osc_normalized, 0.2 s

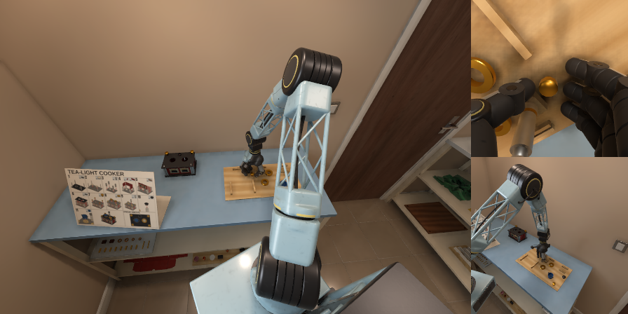R 600 -261 916, 0 0 -100, 89 46 0, 33, tips 0 -29 176, 30 27 178, 0 27 178, -30 27 178. Base. Camera 13 165 1757, 63 -33 -70, -46 -89 0

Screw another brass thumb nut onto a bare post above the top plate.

[0.000, 0.000, 0.000, 0.000, 0.000, 0.000, 0.56, 0.000, 0.000, 0.000, 0.000, 0.000, 0.000, 0.000, 0.000, 0.000, 0.000, 0.000, 0.000, 0.000, 0.000, 0.000]
